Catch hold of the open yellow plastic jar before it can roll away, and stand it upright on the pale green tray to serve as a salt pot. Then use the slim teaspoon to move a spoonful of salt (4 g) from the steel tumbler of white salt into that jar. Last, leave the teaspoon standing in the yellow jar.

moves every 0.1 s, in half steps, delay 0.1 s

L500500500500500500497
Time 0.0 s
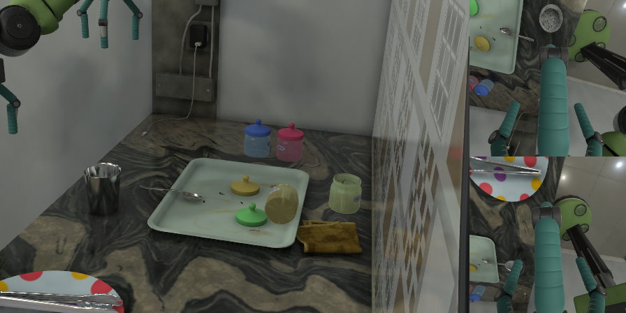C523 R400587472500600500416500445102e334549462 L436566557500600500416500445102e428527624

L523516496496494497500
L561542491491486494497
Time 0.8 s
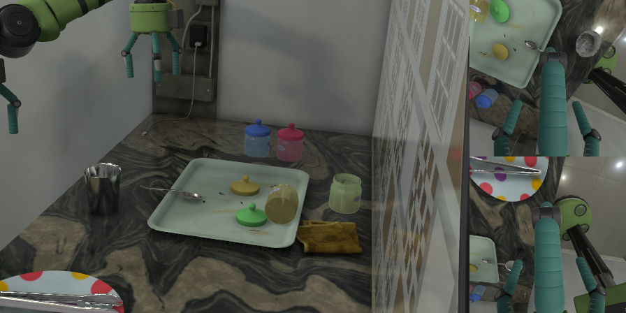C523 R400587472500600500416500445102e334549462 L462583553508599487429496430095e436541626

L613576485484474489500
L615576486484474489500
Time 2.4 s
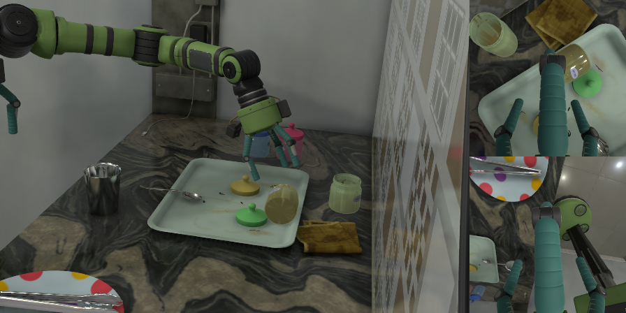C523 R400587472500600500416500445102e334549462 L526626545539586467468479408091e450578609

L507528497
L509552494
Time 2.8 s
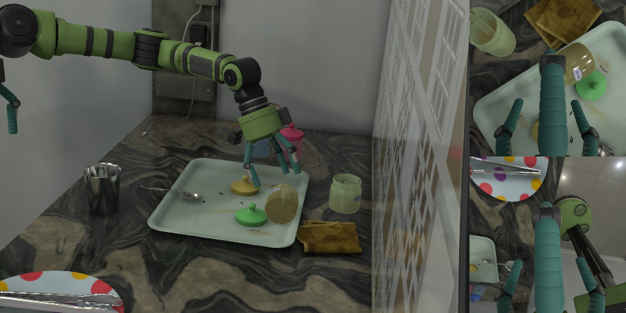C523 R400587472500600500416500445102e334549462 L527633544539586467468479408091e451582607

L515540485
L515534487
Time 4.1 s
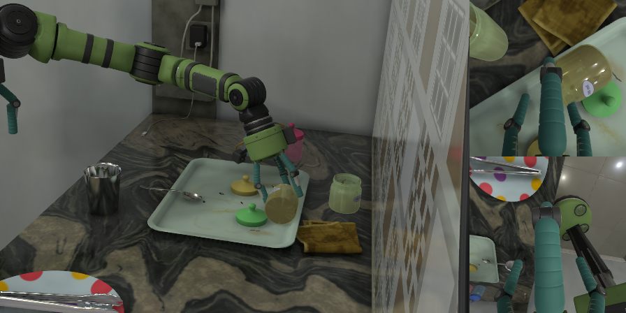C523 R400587472500600500416500445102e334549462 L530639542540586467469479407068e451587602

L492442498508510489500
L486430497514514482500
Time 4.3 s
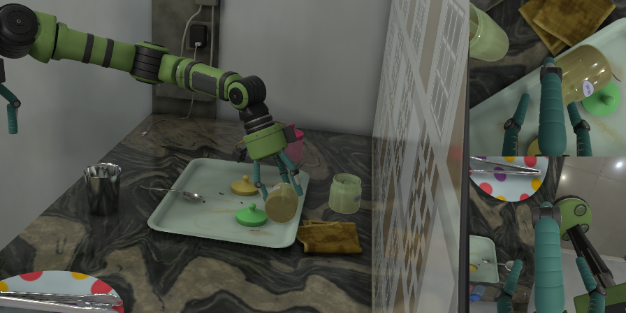C523 R400587472500600500416500445102e334549462 L530636542541586468467481407068e451585604

L482436497516516481500
L479450494521518478500
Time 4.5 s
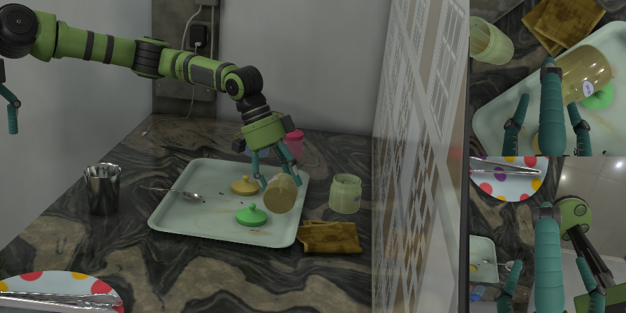C523 R400587472500600500416500445102e334549462 L528630541544585470462487408068e451582606

L477462493521520476500
L473470491523522474500
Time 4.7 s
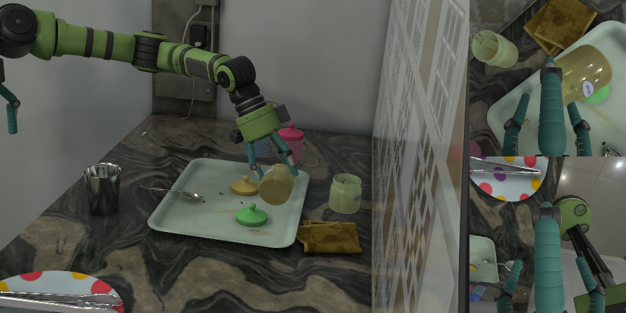C523 R400587472500600500416500445102e334549462 L527626541547584472458493410068e451581607

L471472492524524472500
L471474492524524472500
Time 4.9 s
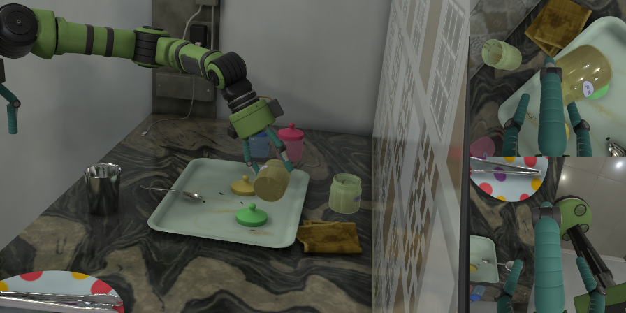C523 R400587472500600500416500445102e334549462 L524623540554581475450506413068e450577610

L471474492524522472500
L471474490524522472500
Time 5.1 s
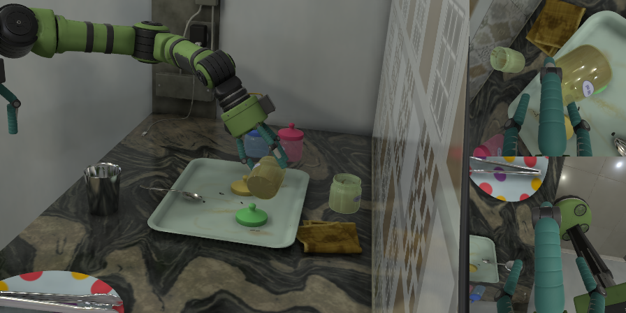C523 R400587472500600500416500445102e334549462 L522621540558578477446515417068e450576611

L471474490524522472500
L471476492523522474500
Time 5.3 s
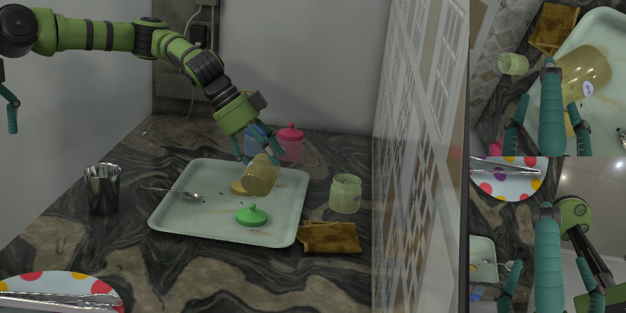C523 R400587472500600500416500445102e334549462 L519618539564574479442528424068e449573613

L471478492523522474500
L471482492524524472500
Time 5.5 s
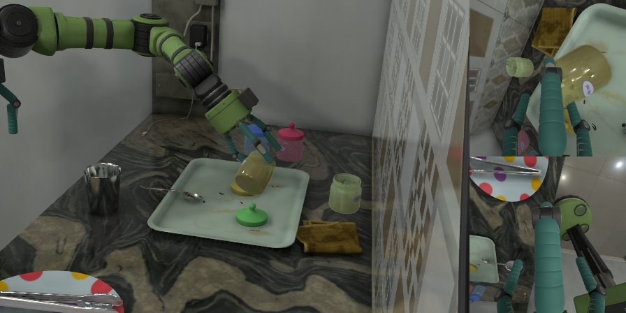C523 R400587472500600500416500445102e334549462 L516616538569570479440538430068e449572614

L469486490524524472500
L469490490524522472500
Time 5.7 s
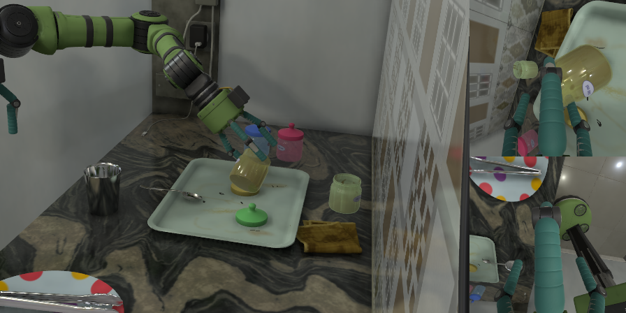C523 R400587472500600500416500445102e334549462 L514615537572566479439546436068e449571615

L467494490524522472500
L467498490524522472500
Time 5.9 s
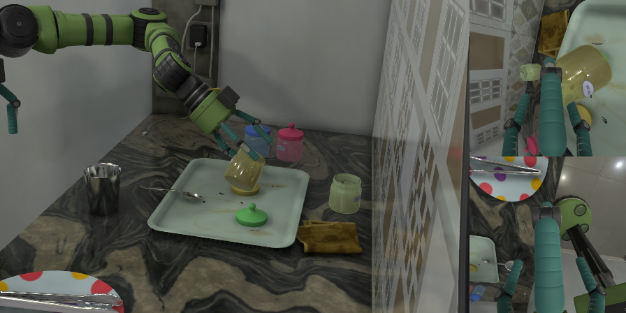C523 R400587472500600500416500445102e334549462 L511614537576561479439556444068e448570615

L467502490524522472500
L467504490524522472500
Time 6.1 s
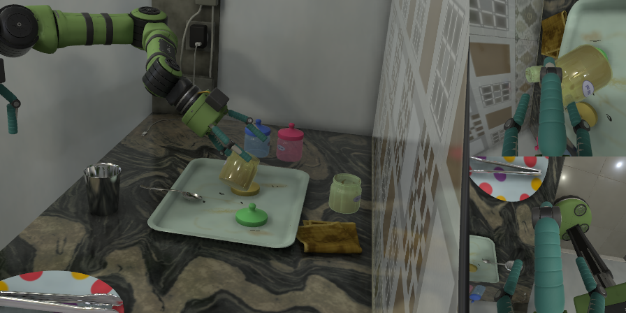C523 R400587472500600500416500445102e334549462 L508613535580555477441567455068e448570616

L467508490524524472500
L465512489524524472500
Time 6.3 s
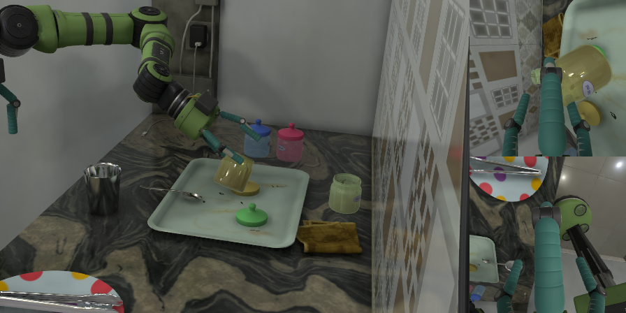C523 R400587472500600500416500445102e334549462 L506614535583551476444574462068e448570616

L465516489524522472500
L463518489524522472500
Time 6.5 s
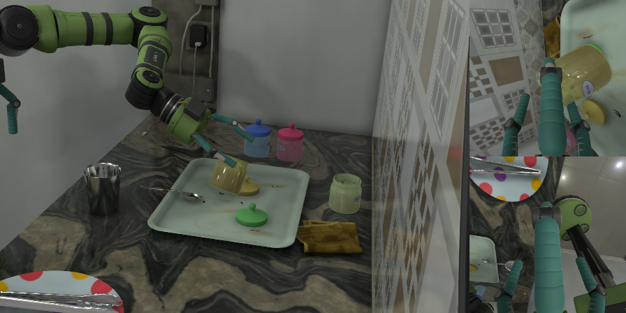C523 R400587472500600500416500445102e334549462 L503614534585545473448581472068e448570616

L464520487523522474500
L464520487523522474500
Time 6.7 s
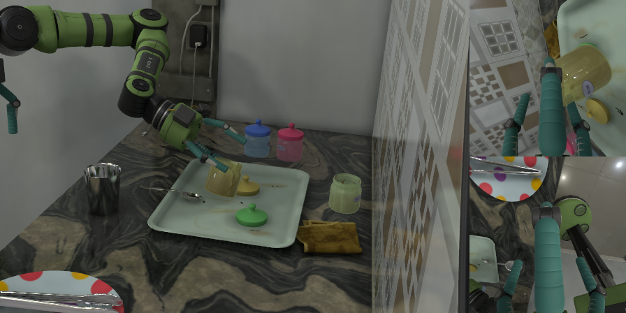C523 R400587472500600500416500445102e334549462 L499616533587540471454587481068e448571616

L466520487524522472500
L463520489524522472500
